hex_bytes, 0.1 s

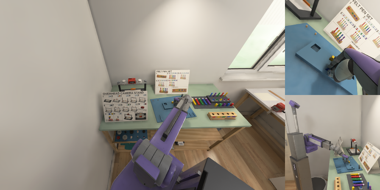R 355 799 683, 0 100 0, -17 0 99, 0, tips 15 39 122, 24 54 121, 6 55 124, -8 32 79, -18 32 70. Base. Head -49 44. Camera 1668, 0 69 73, 100 0 0

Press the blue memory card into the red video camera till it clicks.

800800800800800800FFF80E8627CF7EE7CF7EB7F97D07E48008007ED8047F97E4800800800800800
